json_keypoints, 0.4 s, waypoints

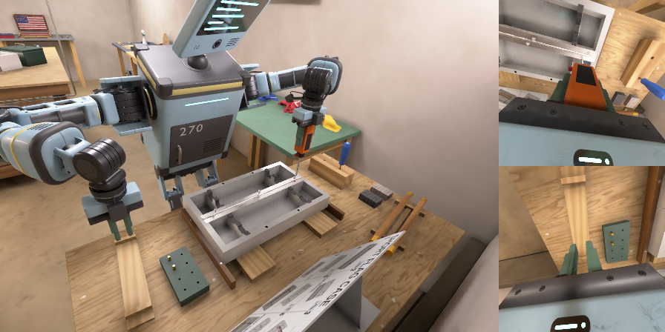R 411 -382 159, 1 0 -100, 0 100 0, 17. L 419 229 259, 0 0 -100, -1 100 0, 42. Base. Camera 918 -406 643, -66 53 -54, 59 80 6
{"right": {"points": [410.5, -382.2, 278.5, 411.3, -400.3, 158.5, 411.4, -363.3, 158.6]}, "left": {"points": [418.7, 229.5, 379.0, 418.6, 259.9, 258.9, 419.1, 198.1, 259.2]}, "base": [0.0, 0.0, 0.000]}

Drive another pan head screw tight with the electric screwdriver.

{"right": {"points": [410.3, -381.4, 278.5, 410.7, -399.4, 158.4, 411.1, -362.5, 158.6]}, "left": {"points": [420.3, 228.8, 371.1, 420.4, 254.0, 251.0, 420.9, 202.1, 251.3]}}
